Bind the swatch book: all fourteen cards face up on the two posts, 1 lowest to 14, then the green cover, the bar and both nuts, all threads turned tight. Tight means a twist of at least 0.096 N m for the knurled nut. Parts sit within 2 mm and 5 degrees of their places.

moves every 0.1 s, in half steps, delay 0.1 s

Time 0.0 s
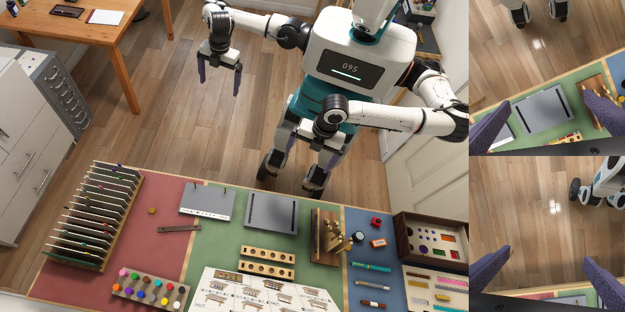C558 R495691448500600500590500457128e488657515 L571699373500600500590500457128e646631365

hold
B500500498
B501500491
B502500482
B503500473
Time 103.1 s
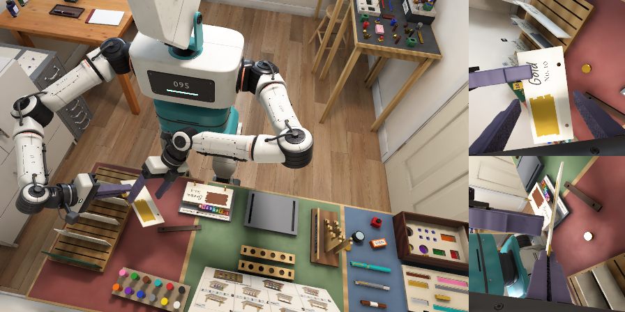C558 R426712350564565542446576464002e355670392 L437713342446576464564564542093e545643349

L488518489500498500460
L494510494500498500460
L497504499500500500460
L500500500
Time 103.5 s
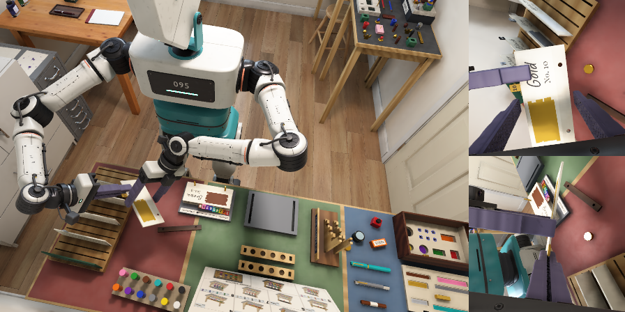C558 R426712350564565542446576464002e355670392 L436716340447577464564564543083e543645349

L500500500500500500460
L500498500500500500490
R500500500502500499518 L500500500500500500490
L500500500500500500490
hold
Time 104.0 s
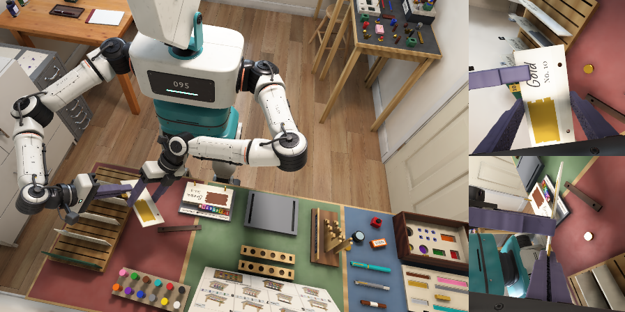C558 R426712350564564542446577465008e356670392 L436716340447577464564564543079e543645349

hold
R497498499
R481482488
R462466477498500501500 L503500501
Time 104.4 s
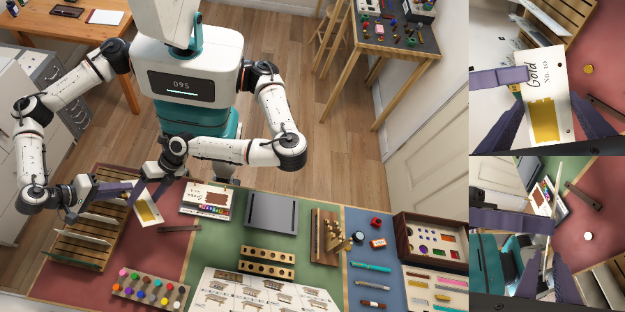C558 R425712350564564543446577465020e356670392 L436716340447577464564564543079e543645349

R450470471493494504500 L508502504502498499500
R443488469486488509500 L517506507506492498500
R438512468479478513500 L543516515514482491500
R430532469471470521490 L565526524523472486500e512486504
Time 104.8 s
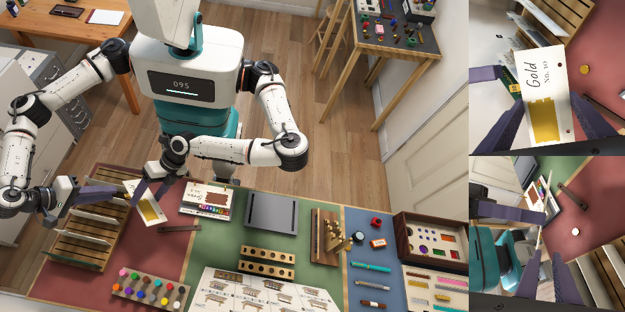C558 R412708342556572541446569453020e358664388 L441718342451580465562560550079e544645349

R425542467466468524500 L583530531528464482500
R424544465466466524500 L593534536531462479500
R424544463466466524500 L595534537531460479500
R423542461464466525500e488482508 L595536537531460479500
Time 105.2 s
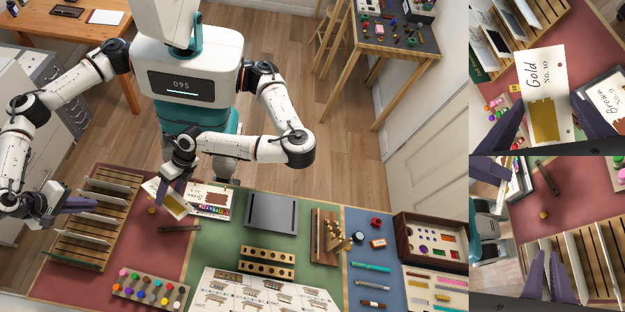C558 R397716335535587534450548428010e359662386 L457724349469591472553541575079e548643350

R421540462464466525500e482484515 L595534542532460476500
R423540461466466524500e479498520 L593534542532460476500e527506505
R425538460467468522500 L587532538529462479500e532504508
R433534464469470521500 L577532533526466483500
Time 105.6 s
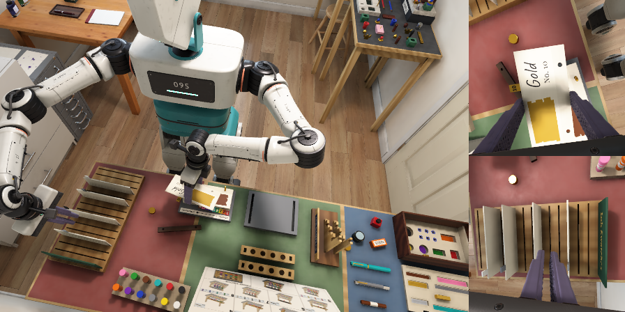C558 R378726325510599512469515406010e355660391 L480732359493599491528511595079e556645352

R450526473476478517500 L553532524519476487500
R471516483484486510500 L528526514510488492500
R487508492493494504500 L512514504503496497500
R495502498
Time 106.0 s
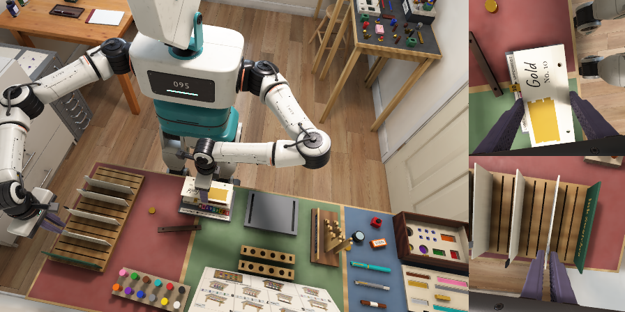C558 R370730321500600500480500402010e352661394 L488737362500600500516500599079e559648353

R500500500500500500500 L500500500500500500500
hold
L500502500
R502510499 L500506500
R502524499 L500512500
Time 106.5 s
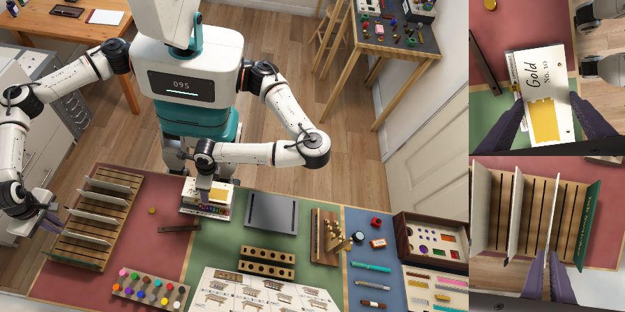C558 R370731321500600500480500402010e352661394 L488738362500600500516500599079e559648353

R500540500 L498516501
R500548500 L498518501
R501542502 L500514500
R500530500 L502510499
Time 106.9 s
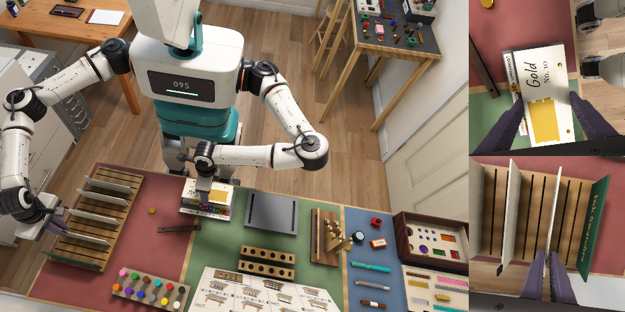C558 R370740321500600500480500402010e353665394 L488741362500600500516500599079e559650352

R500516500 L502508499
hold
hold
L502502499
L502498499
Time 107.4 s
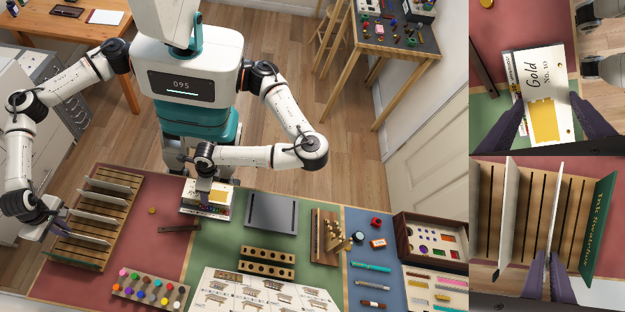C558 R370742321500600500480500402010e353666394 L488741362500600501516499599079e559650352

hold
L502500499
L500506500
L501510502
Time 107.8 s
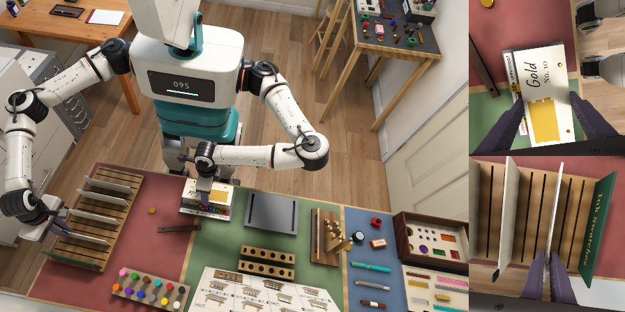C558 R370742321500600500480500402010e353666394 L488741362500600500516500599079e559651352

hold
L500502500
hold
hold
R500500500500500500490 L500518500
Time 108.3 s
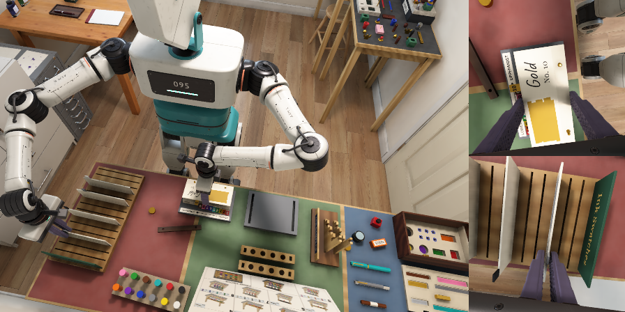C558 R370742321500600500480500402010e353666394 L488743362500600500516500599079e559651352

L500534500501500502514
L500524500
L500508500500500500500
L500500500
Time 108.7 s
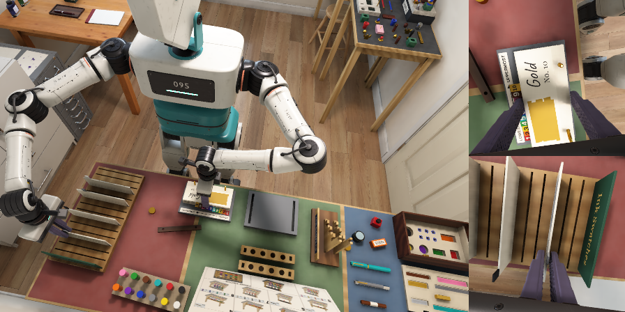C558 R370742321500600500480500402005e353666394 L488747362499600500516500599093e559654352

hold
hold
R500482500 L500480500
R500458500 L500458500
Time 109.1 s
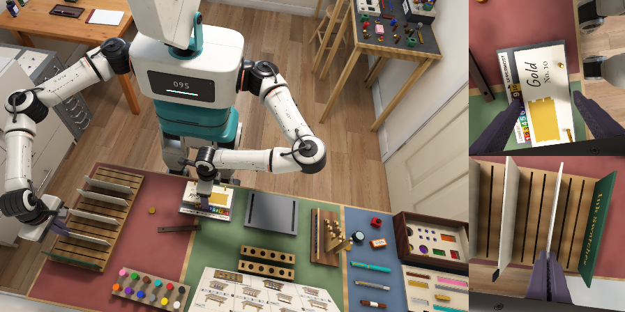C558 R370741321500600500480500402002e353665394 L488747362500600500516500599093e559653352

R500422500 L495440498496504501500
R503396501 L485432493494508502500e499456503
R510392505504504499500 L468446486490514508500e487464500
R524408513511508494500 L450464479483522512500
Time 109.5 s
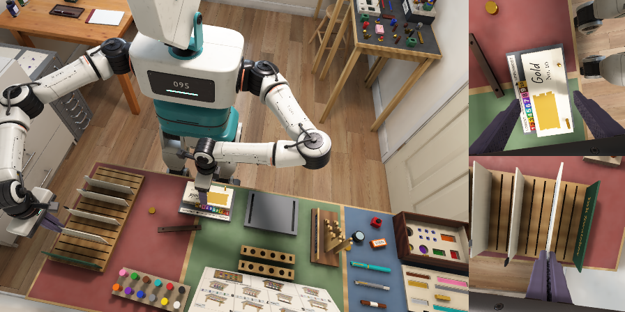C558 R371723321500600500479500402002e352657394 L486734361498600497521504598093e559645353

R547442526519518487500 L438470473477528514500
R571474539527528480500 L429470472475532515500
R584494547535532478500 L426468470474534517500
R591502549536534475500 L426468468474534517500
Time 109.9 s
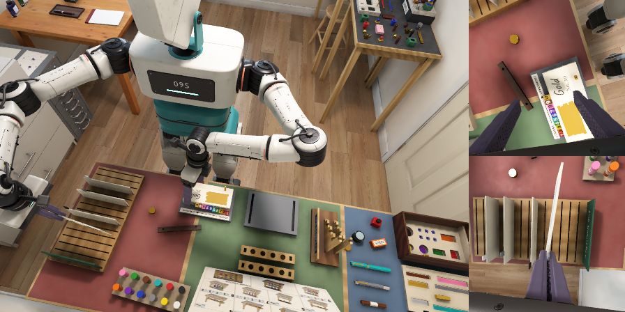C558 R383712328513598515465519408002e356656389 L472727355485597482540523589093e553643351

R593502550536534475500 L426468470474534517500
R593502548536536475500 L424466471475534519500e487492498
R592500547536536475500 L425466473475534519500
R592500547536534475500e496528508 L427466472474532517500
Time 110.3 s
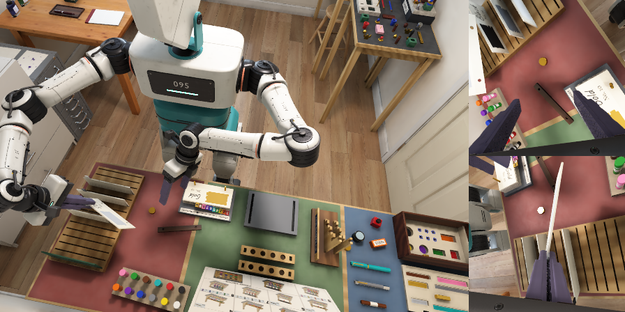C558 R403712339536587534449549430002e358662388 L455719348466589470557545569093e549641350

R589498543534534476500 L432468475476530517500
R583498539532532476500 L440472480479528513500
R563498529523524481500 L457478485484520510500
R538498519515516488500 L473486490490512508500
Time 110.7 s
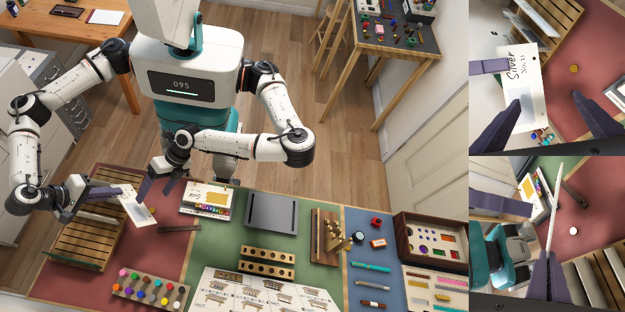C558 R422712349559568543446573458002e356668391 L441713343450579465564561546093e546642350

R517500507 L488494496
R506500500501502497500
hold
hold
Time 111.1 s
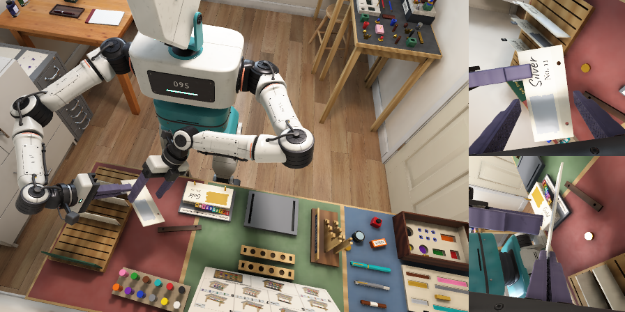C558 R426712350564564542447577465002e356669392 L439712342446577464564564542093e546643350

L495508498
L490518495
L485520494
L487518492500500500460
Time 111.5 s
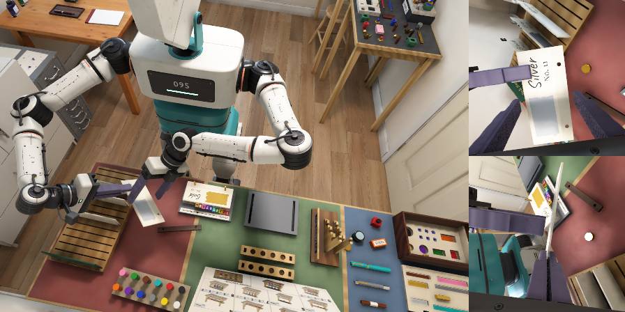C558 R426712350564564542447577464002e355669392 L437714342446577464564564542093e544645349

L492510496500498500460
L497504499500500500460
hold
L502500499500500500460
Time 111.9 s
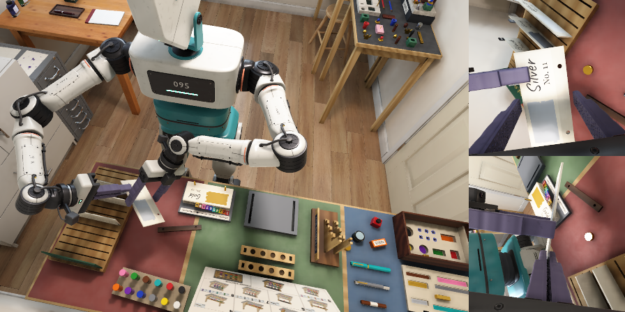C558 R426712350564564542447577464002e355669392 L436716341446577464564564542079e543646349

L502500499500498500490
R498500501500500500518 L502500499500500500490
L502500499500500500490
hold
